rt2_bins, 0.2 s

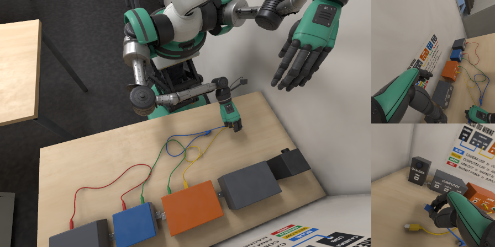R 571 37 800, 29 24 -93, 94 -28 22, 1, tips 22 55 118, 22 73 127, 4 68 126, -9 33 68, -19 34 62. L 595 -11 1220, 4 -7 -100, -61 78 -8, 96, tips 15 12 123, 21 -106 124, 4 -106 125, -13 -107 122, -28 -104 102. Base. Camera 740 -381 1516, -36 26 -90, 49 87 6

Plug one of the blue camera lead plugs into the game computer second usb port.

0 150 148 130 135 138 95 255 128 128 128 128 128 128 128 128 128 128 128 128 128 128 128 128 128 128 128 128 128 0 128 128 128 128 128 128 128 128 128 128 128 128 128 128 128 128 128 128
